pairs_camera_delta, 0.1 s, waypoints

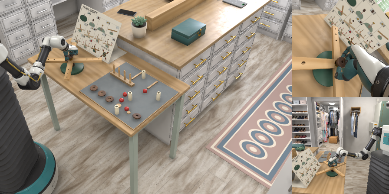R -510 -264 2019, -3 73 69, 42 -61 67, 19, tips 16 23 106, 17 70 108, 7 44 64, -10 41 57, -21 40 52. Base. Camera 2088, 2 -73 -69

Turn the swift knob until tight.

position x=-1 y=+0 z=+1 rotation rx=-0.5 ry=+12.2 rz=+10.9 grip=-14 thumb thumb_x=+1 thumb_y=+7 thumb_z=-2 index index_x=+2 index_y=-10 index_z=-3 middle middle_x=+0 middle_y=+0 middle_z=+0 ring ring_x=+0 ring_y=+0 ring_z=+0 little little_x=+1 little_y=-1 little_z=+1 | base forward=+1 left=+0 turn_left=+0.0
